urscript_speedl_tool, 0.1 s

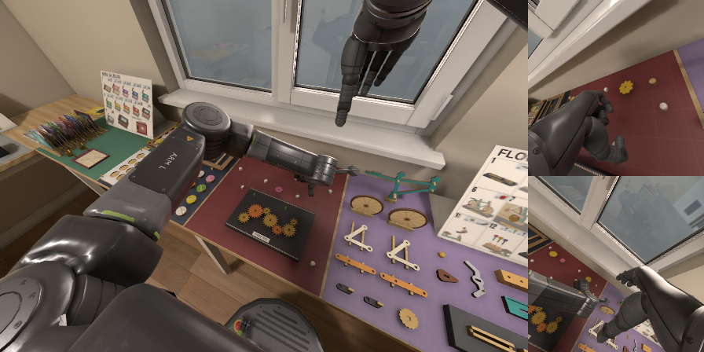R 137 144 299, 0 100 0, 40 0 92, 96, tips 15 -12 123, 21 106 124, 4 106 125, -13 107 122, -28 104 102. L 152 534 428, -1 100 0, 3 0 -100, 31, tips 15 -16 107, 16 -78 108, 6 -44 74, -10 -41 66, -21 -39 60. Camera 575, -2 74 67, 100 3 0

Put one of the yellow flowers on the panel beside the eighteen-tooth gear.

speedl(in_tool([0.000, 0.000, 0.000, 0.00, 0.00, 0.00]), a=5) # right
rq_move(0) # right
set_thumb([0.000, 0.000, 0.000]) # right
set_index([0.000, 0.000, 0.000]) # right
set_middle([0.000, 0.000, 0.000]) # right
set_ring([0.000, 0.000, 0.000]) # right
set_little([0.000, 0.000, 0.000]) # right
speedl(in_tool([0.056, -0.144, 0.027, -0.06, -0.01, 0.72]), a=5) # left
rq_move(174) # left
set_thumb([0.000, 0.000, 0.000]) # left
set_index([0.000, 0.000, 0.000]) # left
set_middle([0.000, 0.000, 0.000]) # left
set_ring([0.000, 0.000, 0.000]) # left
set_little([0.000, 0.000, 0.000]) # left
